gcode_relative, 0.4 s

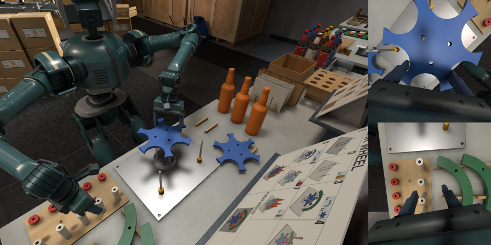R 514 -380 130, -3 27 -96, 100 9 0, 60. L 470 5 172, 8 -16 -98, -90 -43 0, 98. Base. Camera 905 -426 724, -48 59 -65, 76 65 3

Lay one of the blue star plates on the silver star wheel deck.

T2 G91 G1 X-0.1 Y0.5 Z-14.1 A0.0 B0.0 C0.0 S88.5
